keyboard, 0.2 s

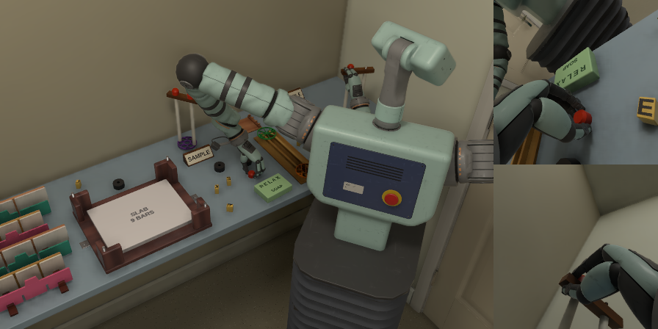R 347 1023 1656, -23 0 97, 0 -100 0, 1, tips 13 29 104, 13 48 106, 6 38 52. L 22 1208 1338, 1 100 0, -89 0 45, 16, tips 13 -24 105, 20 -53 105, 5 -52 105. Base. Camera 1221, 0 66 75, 100 0 0

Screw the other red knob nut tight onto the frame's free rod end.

R> x1 L> a1 r16 x15
